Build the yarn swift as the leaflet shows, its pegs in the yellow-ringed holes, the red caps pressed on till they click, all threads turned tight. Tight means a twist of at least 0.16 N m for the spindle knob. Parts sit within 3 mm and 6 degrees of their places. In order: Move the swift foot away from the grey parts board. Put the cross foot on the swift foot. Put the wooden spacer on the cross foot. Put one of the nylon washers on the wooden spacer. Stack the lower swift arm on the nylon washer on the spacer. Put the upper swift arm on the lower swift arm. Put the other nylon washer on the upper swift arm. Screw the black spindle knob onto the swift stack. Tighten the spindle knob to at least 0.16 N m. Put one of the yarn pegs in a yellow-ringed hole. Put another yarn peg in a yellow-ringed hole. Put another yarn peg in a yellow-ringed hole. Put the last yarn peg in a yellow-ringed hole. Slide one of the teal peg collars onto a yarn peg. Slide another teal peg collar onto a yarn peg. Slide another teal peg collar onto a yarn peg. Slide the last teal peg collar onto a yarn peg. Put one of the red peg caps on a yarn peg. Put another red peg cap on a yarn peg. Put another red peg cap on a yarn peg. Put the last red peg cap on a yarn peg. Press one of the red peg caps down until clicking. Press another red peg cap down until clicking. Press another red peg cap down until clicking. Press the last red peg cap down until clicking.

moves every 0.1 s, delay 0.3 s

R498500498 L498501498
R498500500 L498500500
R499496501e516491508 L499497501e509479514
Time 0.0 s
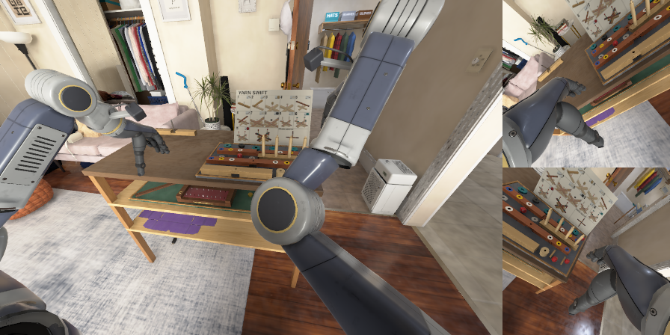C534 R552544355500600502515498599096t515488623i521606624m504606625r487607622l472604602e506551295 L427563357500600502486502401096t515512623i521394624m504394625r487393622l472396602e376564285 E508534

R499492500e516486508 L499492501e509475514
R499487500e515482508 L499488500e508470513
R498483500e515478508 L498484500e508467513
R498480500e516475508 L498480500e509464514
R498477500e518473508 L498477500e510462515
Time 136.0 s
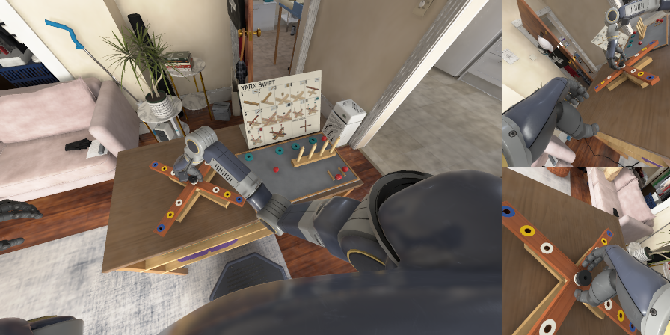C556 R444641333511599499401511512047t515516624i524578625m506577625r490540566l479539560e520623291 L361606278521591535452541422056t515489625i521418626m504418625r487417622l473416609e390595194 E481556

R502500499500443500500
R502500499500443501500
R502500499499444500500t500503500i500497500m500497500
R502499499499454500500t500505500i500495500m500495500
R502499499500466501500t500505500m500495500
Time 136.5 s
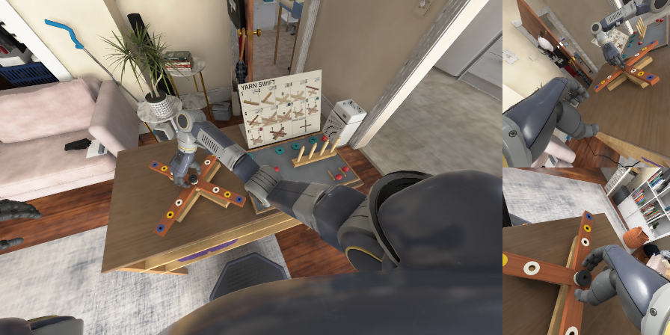C556 R444641333507599510444512418047t515515624i524578625m506577625r490540566l479539560e512608305 L361606278521591535452541422056t515489625i521418626m504418625r487417622l473416609e390595194 E481556

R503501499500481500500t500504500i500496500m500495500
Rt500504500i500496500m500495500
R502500500t500504500i500496500m500495500
R501500500t500504500i500496500m500495500
Rt500504500i500496500m501500500
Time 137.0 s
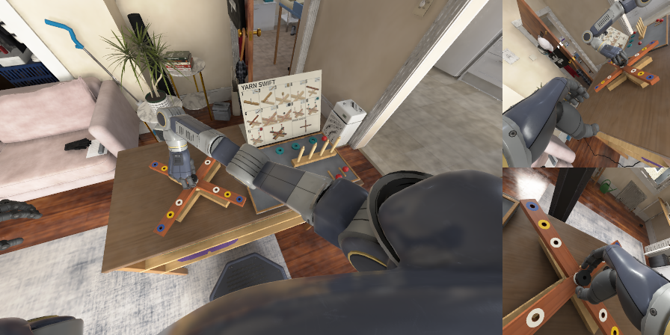C556 R444641333500599511505511401035t515521624i524572625m506571625r490540566l479539560e501590310 L362606278521591535452541422056t515489625i521418626m504418625r487417622l473416609e391595194 E481556

R501501499500501501500t500501500i500496501
R501501499500511501500i500501500m500498499
R500501500500523500500t500507498i499498499m499494498r500500499l500500499
R500501500501538500500t501513497i499496498m499493498r500500497l500500497
R500501500501551500500i499495499l501500497
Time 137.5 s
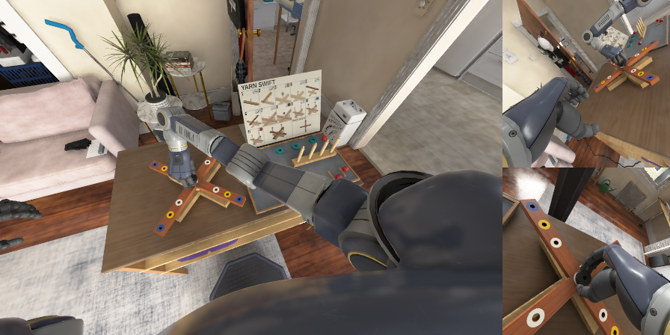C556 R444641333500599511502511401029t515524625i524567626m507569626r490540566l479539560e500590310 L362606278521591535452541422056t515489625i521418626m504418625r487417622l473416609e390595194 E481556

R500501500500556500500t501512497i499494499m500493498r500500497
R499501500500557500500t501514497i499493499m500492498r500500497l501501498
R499501500500558500500t501516496i499493498m500491497l501500498
R500501501500558501500r500500497l500500498
R500501501500557500500t501517495l500500498
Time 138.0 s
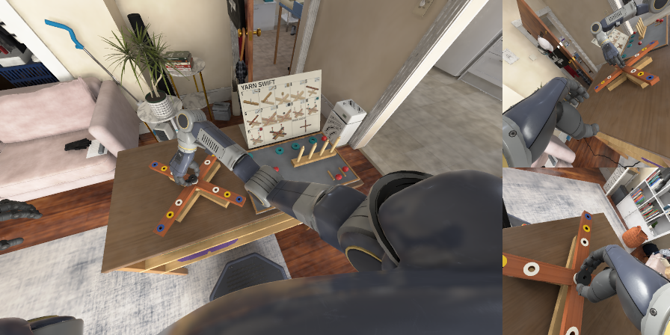C556 R444641333509599507427511433027t515526624i523567625m506567625r490540562l479539556e512608306 L361606278521591535452541422056t515489625i521418626m504418625r487417622l473416609e390595194 E481556

R500501501500557500500r500501497l500500498
R500501501501557500500
R501501501501557500500l500501498
R501501501500557500500
R501501501500557499500r499501499
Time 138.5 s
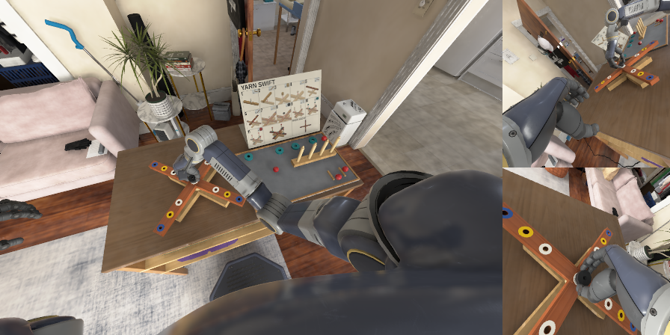C556 R444641334510599496407511534026t515526624i523566625m506567625r490540558l479540553e520622291 L361606278521591535452541422056t515489625i521418626m504418625r487417622l473416609e390595194 E481556

R501500501500558499500
R502500501500558499500m500493498r500501499l500501499
R502500500500558499500
R502500500500556499500
R502500499500546499500r500502499
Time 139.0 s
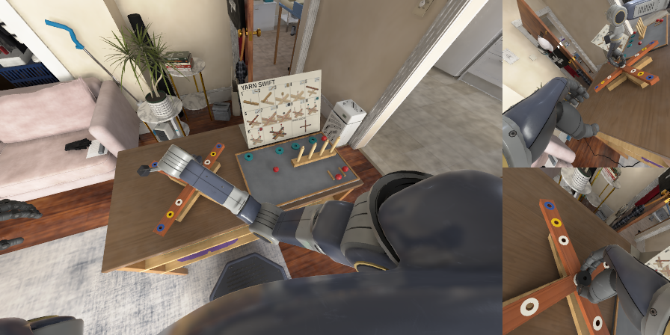C556 R444641334501599489486511598026t515525624i523566625m506567625r490541557l478541551e514623284 L361606278521591535452541422056t515489625i521418626m504418625r487417622l473416609e390594194 E481556

R502500499500534499500t502514497i499496499m500494498r500501500
R501500499500520499500t501505499i500498500m500497499
R501500499500508499500t500499500i500501500m500501500r500499500
Rt501498500i500502500m500502500r500499500
R501500499499498500500t501498500i500504500m500503500
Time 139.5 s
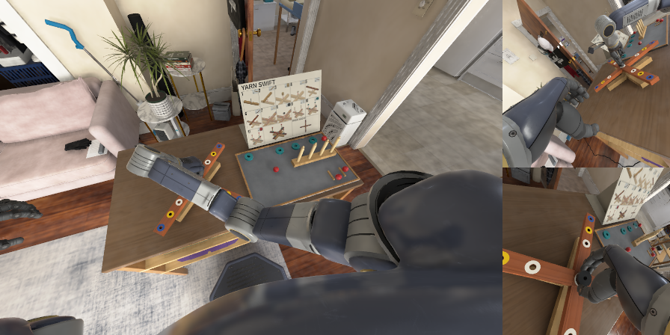C556 R444641334493599492564511576026t513525624i523566625m507567625r490543556l478542551e499612284 L362606278521591535452541422056t515489625i521418626m504418625r487417622l473416609e390595194 E481556

R501501499499488500500t501497500i500504500m500504500
R501501500500477500500t501492500i500508500m500509500r500498503l500500503
R500501500500463500500t501493500r500499506l500499503
R500501500499451500500t501496500i500505500r500499505l501498505
R500501499500446500500l500499503
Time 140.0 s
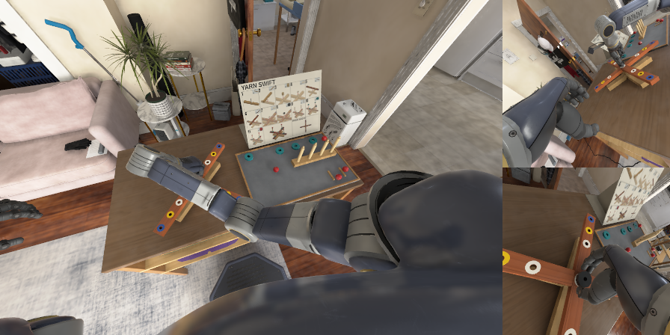C556 R444641334494599491557511581035t514521624i523571625m507572625r490542556l478541551e499612283 L362606278521591535452541422056t515489625i521418626m504418625r487417622l473416609e391595194 E481556

R499501499500445500500r500500502
R499501499500444500500r500500502l500500502
R500501498500444500500
R500501498500445501500r500500502
R501501498500445501500r500500502l500500502
